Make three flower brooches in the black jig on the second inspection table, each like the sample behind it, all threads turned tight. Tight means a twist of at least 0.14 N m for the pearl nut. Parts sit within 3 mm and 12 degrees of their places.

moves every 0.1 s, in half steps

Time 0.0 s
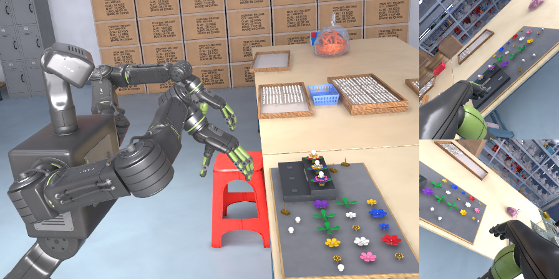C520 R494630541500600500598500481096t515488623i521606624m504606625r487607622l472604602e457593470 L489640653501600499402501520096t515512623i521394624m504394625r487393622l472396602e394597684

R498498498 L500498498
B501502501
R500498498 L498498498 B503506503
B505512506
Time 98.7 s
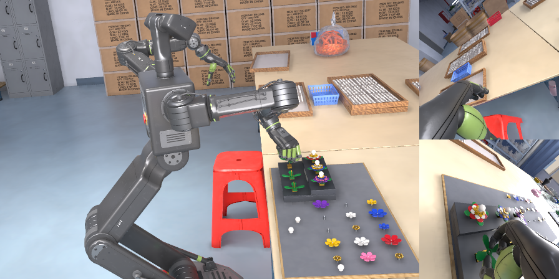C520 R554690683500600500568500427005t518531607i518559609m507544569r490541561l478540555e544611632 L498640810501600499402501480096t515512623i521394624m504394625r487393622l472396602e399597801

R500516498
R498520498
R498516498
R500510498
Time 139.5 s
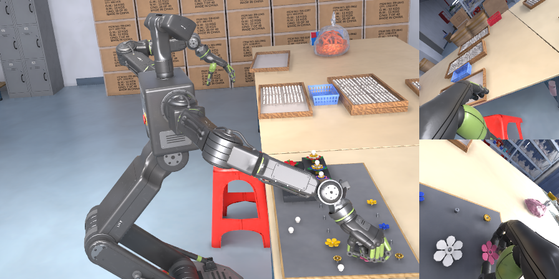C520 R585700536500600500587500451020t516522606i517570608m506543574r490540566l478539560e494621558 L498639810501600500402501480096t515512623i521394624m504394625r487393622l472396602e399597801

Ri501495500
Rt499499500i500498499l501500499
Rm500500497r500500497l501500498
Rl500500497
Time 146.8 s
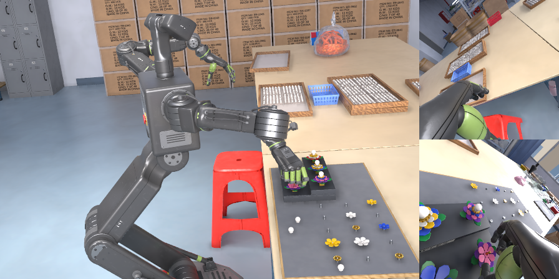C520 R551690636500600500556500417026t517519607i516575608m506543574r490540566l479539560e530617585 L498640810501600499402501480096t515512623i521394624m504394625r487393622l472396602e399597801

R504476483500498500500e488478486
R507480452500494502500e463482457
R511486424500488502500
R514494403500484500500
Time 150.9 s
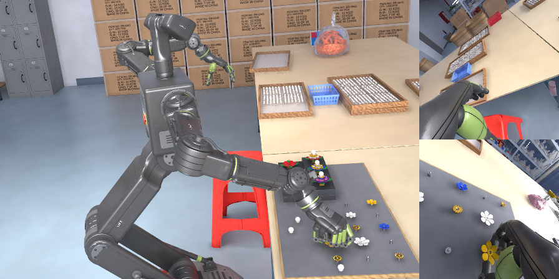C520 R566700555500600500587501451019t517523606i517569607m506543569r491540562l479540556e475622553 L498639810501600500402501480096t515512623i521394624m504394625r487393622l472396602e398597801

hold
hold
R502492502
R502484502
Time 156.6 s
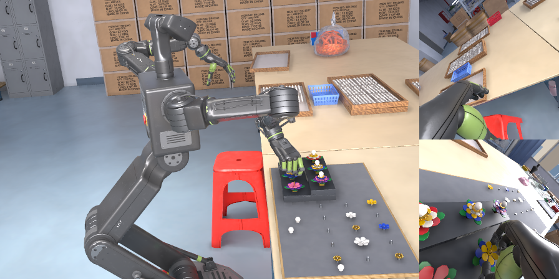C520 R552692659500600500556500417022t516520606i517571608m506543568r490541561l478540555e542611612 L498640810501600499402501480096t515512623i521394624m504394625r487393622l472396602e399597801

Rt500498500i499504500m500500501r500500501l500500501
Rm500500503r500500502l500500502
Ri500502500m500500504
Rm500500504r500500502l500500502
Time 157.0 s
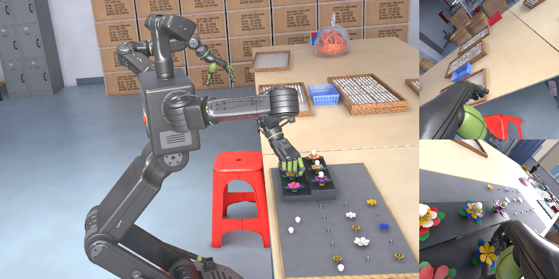C520 R552692659500600500556500417026t516518607i516575608m506543571r490541563l478540557e542611612 L498640810501600499402501480096t515512623i521394624m504394625r487393622l472396602e399597801

Rm500500503r500500502
Rr500500502
Rr500500502
Rl501499501
R500496498r500499501
R500488498
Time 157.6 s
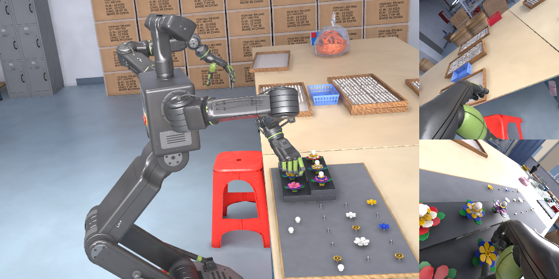C520 R552692659500600500556500417026t516518606i516575608m506543574r490541566l478539559e542611612 L498640810501600499402501480096t515512623i521394624m504394625r487393622l472396602e399597801

R500482498
R500478498
R504472485500498500500
R510464462500494500500
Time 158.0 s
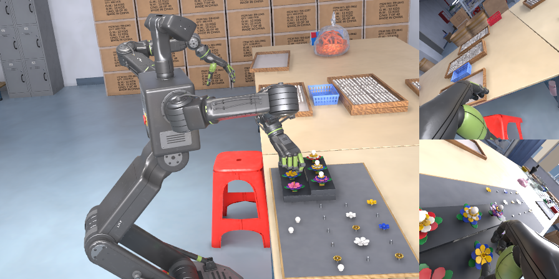C520 R553687658500600500556500417026t516518606i516575608m506543574r490540566l479539559e541608610 L498640810501600499402501480096t515512623i521394624m504394625r487393622l472396602e399597801

R517462437500492500500
R522464418500490502500
R527472407500488500500
R526486403500488500500
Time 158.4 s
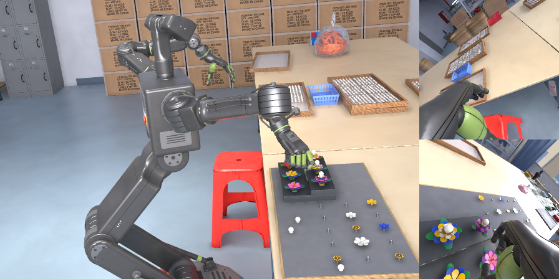C520 R558679641500600500562500422026t516518606i516575608m506543574r490540566l479539559e532603591 L498640810501600499402501480096t515512623i521394624m504394625r487393622l472396602e399597801

R526496401500488500500e434502409
R528500403500488500500e428518410
R528504403500488500500e422536415
R528512401500488500500e420544425
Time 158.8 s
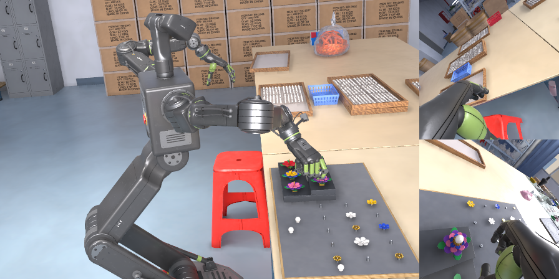C520 R564679620499600500569501428026t516518606i516575608m506543574r490540566l479539559e516608571 L498640810501600499402501480096t515512623i521394624m504394625r487393622l472396602e398597801

R528518401500488498500e422542439
R528518403500488498500
R528520403500488500500
R528520403500488500500
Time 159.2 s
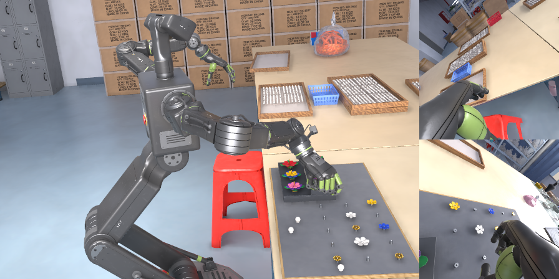C520 R570683599499600501576501435026t516518606i516575608m506543574r490540566l479539559e500615560 L498639810501600499402501480096t515512623i521394624m504394625r487393622l472396602e398597801

R526522405498488498500
R528522405498488498500
R528520405500488500500
R528520405500488500500
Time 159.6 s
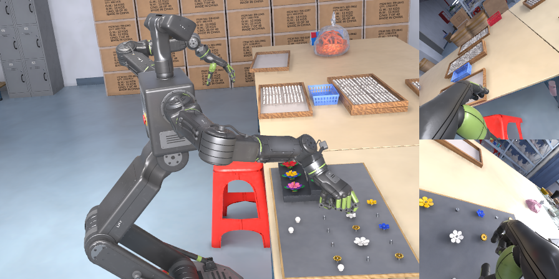C520 R576688577499600500581501442026t516518606i516575608m506543574r490540566l479539559e491619556 L498639810501600499402501480096t515512623i521394624m504394625r487393622l472396602e399597801

R529520407500488498500
R527520407500488498500
R524516418500490498500
R521512436500492498500
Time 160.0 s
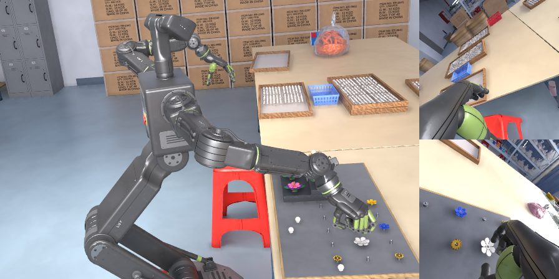C520 R582693557500600500586500449026t516518606i516575608m506543574r490540566l479539559e489620556 L498639810501600499402501480096t515512623i521394624m504394625r487393622l472396602e399597801

R514506461
hold
R502498500
hold
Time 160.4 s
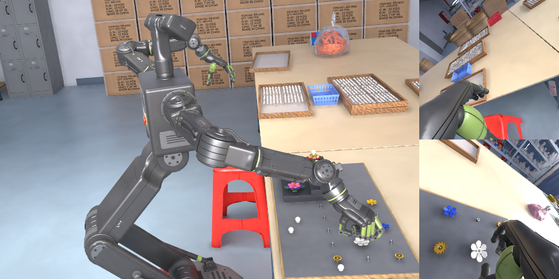C520 R584694552500600500587500451026t516518606i516575608m506543574r490540566l479539559e490620556 L498639810501600500402501480096t515512623i521394624m504394625r487393622l472396602e399597801

hold
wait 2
R501502504
hold
hold
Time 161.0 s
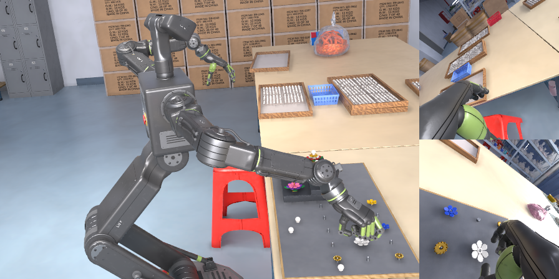C520 R584694552500600500587500451026t516518606i516575608m506543574r490540566l479539559e490620556 L498639810501600500402501480096t515512623i521394624m504394625r487393622l472396602e399597801

hold
R505506507
R510514511
R511518508
R509518507
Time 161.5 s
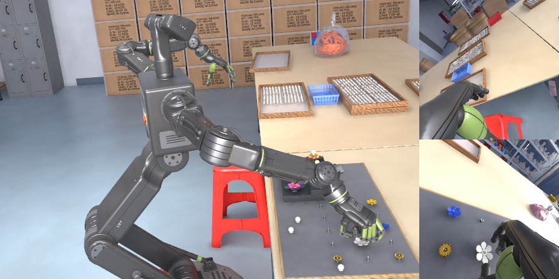C520 R585697554500600500587500451026t516518606i516575608m506543574r490540566l479539559e493620557 L498639810501600500402501480096t515512623i521394624m504394625r487393622l472396602e399597801

R505518505
R500514502
hold
R500500500
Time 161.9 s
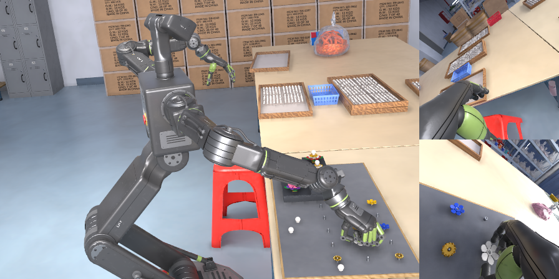C520 R586700554500600500587500451026t516518606i516575608m506543574r490540566l479539559e495620558 L498639810501600500402501480096t515512623i521394624m504394625r487393622l472396602e399597801

hold
Rt501505500i501495500
hold
Ri500495500
Ri500495500
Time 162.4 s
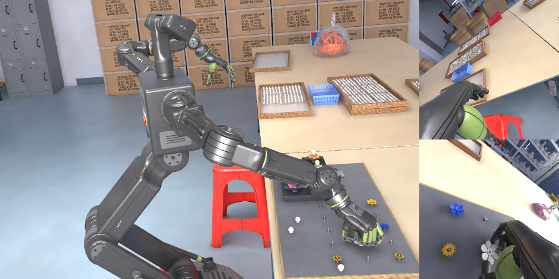C520 R586700554500600500587500451020t517522607i517571608m506543574r490540566l479539559e495620558 L498639810501600500402501480096t515512623i521394624m504394625r487393622l472396602e399597801

Rt499497500i500499500
Rt499499500i500498499m500500499r500500499l500500499
Rt499500499m500500497r500500497l500500498
Rt500502499i500497499l501500497
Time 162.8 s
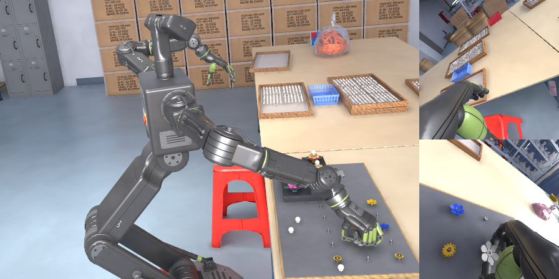C520 R586700554500600500587500451020t516521607i517569608m506543573r490540565l478539558e495620558 L498639810501600500402501480096t515512623i521394624m504394625r487393622l472396602e399597801

Rm500500497r500500497
Rt500502500m500500497r500501498l500501498
Ri500497499r500501498
hold
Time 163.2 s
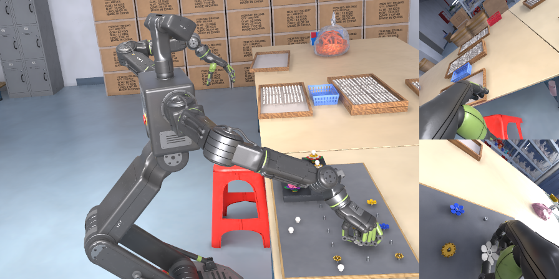C520 R586700554500600500587500451019t517522606i517568607m506543569r490541562l478540555e495620558 L498639810501600500402501480096t515512623i521394624m504394625r487393622l472396602e399597801

hold
hold
R500498498
hold
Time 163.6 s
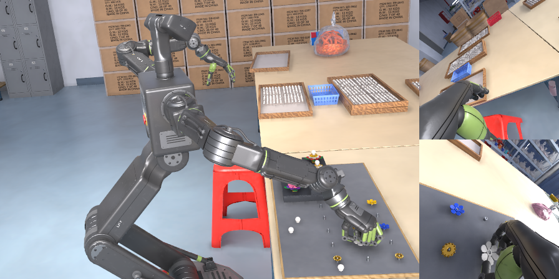C520 R586700554500600500587500451018t517522607i517568607m506543569r490541561l478540555e495620558 L498639810501600499402501480096t515512623i521394624m504394625r487393622l472396602e399597801

hold
R500492500
R500484500
R500474500
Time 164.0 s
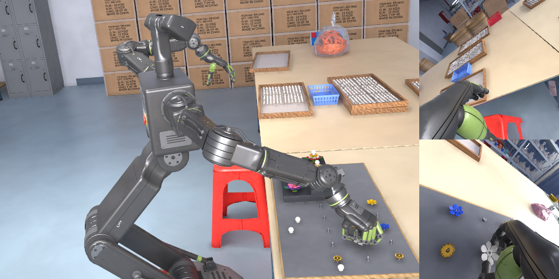C520 R586698554500600500587500451018t517522607i517568607m506543569r490541561l478540555e494620557 L498639810501600499402501480096t515512623i521394624m504394625r487393622l472396602e399597801

R499470506
R493472533500502502500
R483476565500506502500
R477478586500508500500
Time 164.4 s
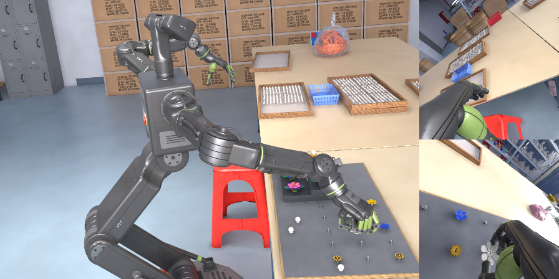C520 R584693561500600500586500449018t517522607i517568607m506543569r490541561l478540555e491619556 L498639810501600500402501480096t515512623i521394624m504394625r487393622l472396602e399597801

R476476597500510500500
R473474603500510500500
R473474603500510500500
R473476603500510502500
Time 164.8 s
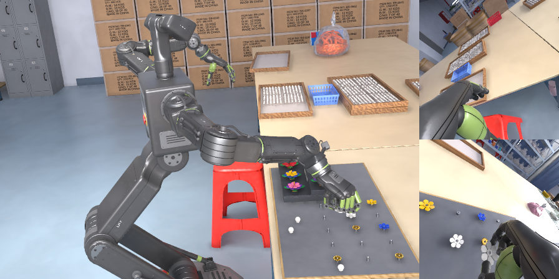C520 R577687583501600500582499443018t517522607i517568607m506543569r490541561l478540555e493619557 L498639810501600500402501480096t515512623i521394624m504394625r487393622l472396602e399597801

R475476605500510502500e546482523
R475476603500510502500
R473474603500512502500
R471476603500512502500
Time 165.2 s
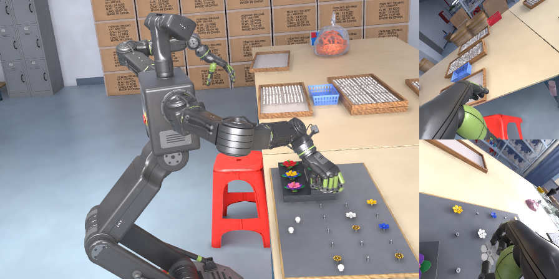C520 R571682605500600500577499436018t517522607i517568607m506543569r490541561l478540555e505615563 L498639810501600499402501480096t515512623i521394624m504394625r487393622l472396602e399597801

R473478603500510502500
R473486603500510502500e578480561
R473496603500510502500e579482571
R473498603500510502500e577490580
